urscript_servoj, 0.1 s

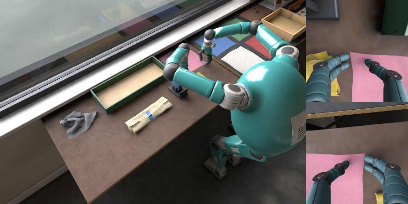R joints 105 51 -78 89 -92 82 61, 552 -117 18, -1 0 -100, -100 0 1, 36, tips 0 -27 146, 12 26 146, -12 26 146. L joints 110 52 -86 89 -87 77 61, 549 112 18, -2 -1 -100, 100 0 -2, 36, tips 0 27 145, 12 -26 146, -12 -26 146. Torso joints 374. Base. Camera -208 902 1119, 49 -34 -80, -59 -80 -2
servoj([1.8303, 0.8931, -1.3555, 1.5526, -1.5988, 1.4369, 1.0649]) # right
rq_move(183) # right
set_thumb([0.000, -0.027, 0.146]) # right
set_index([0.012, 0.026, 0.146]) # right
set_middle([-0.012, 0.026, 0.146]) # right
servoj([1.9192, 0.9023, -1.4935, 1.5603, -1.5135, 1.3432, 1.0669]) # left
rq_move(181) # left
set_thumb([0.000, 0.027, 0.145]) # left
set_index([0.012, -0.026, 0.146]) # left
set_middle([-0.012, -0.026, 0.146]) # left
set_torso([0.374])
set_base([0.000, 0.000, 0.0000])

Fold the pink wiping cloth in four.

servoj([1.8258, 0.8896, -1.3573, 1.5475, -1.6020, 1.4329, 1.0624]) # right
servoj([1.9123, 0.9010, -1.4959, 1.5586, -1.5182, 1.3373, 1.0655]) # left
rq_move(180) # left
set_thumb([0.000, 0.028, 0.145]) # left
